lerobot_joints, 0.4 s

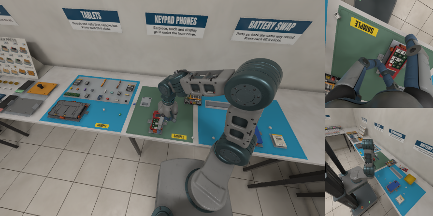R joints 31 -87 11 119 0 50 -11, 390 182 76, 0 0 -100, 41 91 0, 0, tips 0 -7 157, 98 0 156, 0 8 158, -108 0 151. Torso joints 580. Base. Camera 13 171 692, 59 6 -81, 11 -99 0
{"j1.pos": 31.5, "j2.pos": -86.7, "j3.pos": 10.8, "j4.pos": 118.8, "j5.pos": 0.4, "j6.pos": 50.5, "j7.pos": -10.8, "grip.pos": 0, "thumb_x.pos": 0.0, "thumb_y.pos": -6.6, "thumb_z.pos": 157.3, "index_x.pos": 97.9, "index_y.pos": 0.0, "index_z.pos": 155.9, "middle_x.pos": 0.0, "middle_y.pos": 7.8, "middle_z.pos": 157.8, "ring_x.pos": -108.4, "ring_y.pos": 0.0, "ring_z.pos": 150.7, "t1.pos": 579.7, "forward.pos": 0.0, "left.pos": 0.0, "turn_left.pos": 0.0}

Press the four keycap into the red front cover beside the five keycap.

{"j1.pos": 26.5, "j2.pos": -89.6, "j3.pos": 18.4, "j4.pos": 109.7, "j5.pos": 0.0, "j6.pos": 51.8, "j7.pos": -20.3, "grip.pos": 0, "thumb_x.pos": 0.0, "thumb_y.pos": 13.2, "thumb_z.pos": 144.5, "index_x.pos": 97.8, "index_y.pos": 0.0, "index_z.pos": 156.0, "middle_x.pos": 0.0, "middle_y.pos": -22.1, "middle_z.pos": 136.6, "ring_x.pos": -108.7, "ring_y.pos": 0.0, "ring_z.pos": 150.4, "t1.pos": 579.9, "forward.pos": 0.0, "left.pos": 0.0, "turn_left.pos": 0.0}
